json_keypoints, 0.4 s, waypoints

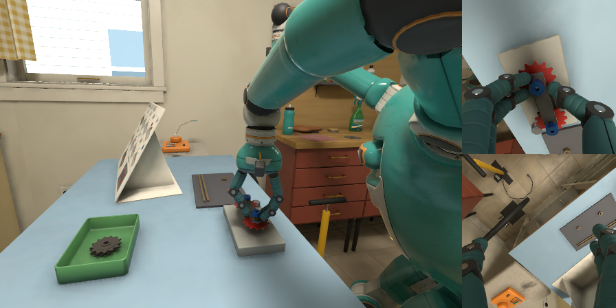R 478 -167 341, 0 0 -100, 0 100 0, 126, tips 0 -75 146, 12 74 147, -12 74 147. L 389 290 75, 1 0 -100, 96 28 1, 21, tips 0 19 146, 12 -18 146, -12 -19 147. Base. Camera 253 725 318, 40 -88 -26, -91 -42 3
{"right": {"points": [477.8, -167.3, 461.1, 478.2, -240.1, 341.0, 478.2, -94.0, 341.3], "thumb": [0.0, -74.9, 145.6], "index": [11.5, 73.6, 146.7], "middle": [-11.5, 73.6, 146.7]}, "left": {"points": [387.3, 289.8, 194.5, 408.2, 295.7, 74.7, 368.9, 284.4, 74.3], "thumb": [0.0, 19.3, 145.8], "index": [11.5, -18.5, 146.3], "middle": [-11.5, -18.9, 146.6]}, "base": [0.0, 0.0, 0.000]}

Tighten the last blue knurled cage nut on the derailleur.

{"right": {"points": [477.9, -167.0, 461.1, 478.3, -239.9, 341.0, 478.3, -93.8, 341.2]}, "left": {"points": [385.6, 291.8, 194.8, 393.3, 311.4, 74.9, 380.4, 272.7, 74.7], "thumb": [0.0, 19.4, 145.8], "index": [11.5, -18.5, 146.2], "middle": [-11.5, -19.2, 146.6]}, "base": [-0.1, 0.0, 0.000]}
